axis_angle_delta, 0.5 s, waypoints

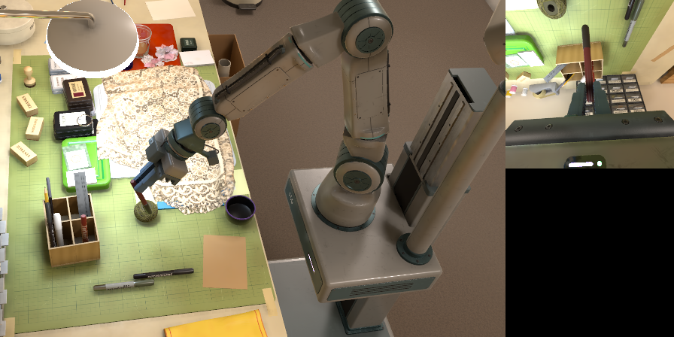R 568 -8 212, 59 5 -80, -8 100 1, 11. Camera 676 864 1296, -25 -62 -75, -97 21 15

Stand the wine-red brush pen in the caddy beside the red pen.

position: 0.5 -2.2 0.6; rotation: 0.22 -0.96 -0.19 22.0; gripper: 0.0
